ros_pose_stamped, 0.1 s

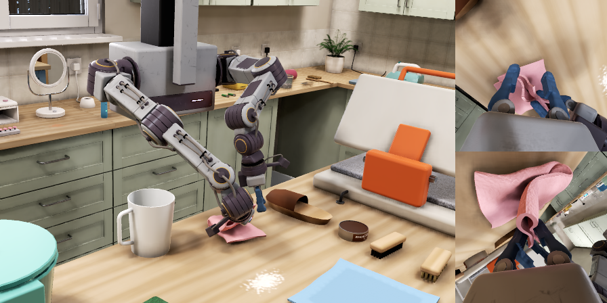R 411 -28 59, -57 59 -57, -82 -41 40, 4. L 423 38 85, 18 18 -97, 74 -67 1, 36. Base. Camera 1371 -933 671, -71 63 -31, 65 76 6
right_pose: {position: {x: 0.4109, y: -0.0281, z: 0.0585}, orientation: {x: -0.703, y: 0.541, z: 0.458, w: 0.064}}
right_gripper: {position: 0.0044}
left_pose: {position: {x: 0.4232, y: 0.0381, z: 0.0849}, orientation: {x: -0.906, y: -0.404, z: -0.119, w: 0.047}}
left_gripper: {position: 0.0364}
base: {forward: 0.0000, left: 0.0000, turn_left: 0.000}

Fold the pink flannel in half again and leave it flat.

right_pose: {position: {x: 0.4095, y: -0.0286, z: 0.0716}, orientation: {x: -0.690, y: 0.575, z: 0.435, w: 0.066}}
right_gripper: {position: 0.0004}
left_pose: {position: {x: 0.4361, y: 0.0568, z: 0.0911}, orientation: {x: -0.868, y: -0.487, z: -0.091, w: 0.037}}
left_gripper: {position: 0.0398}
base: {forward: 0.0001, left: -0.0001, turn_left: 0.000}
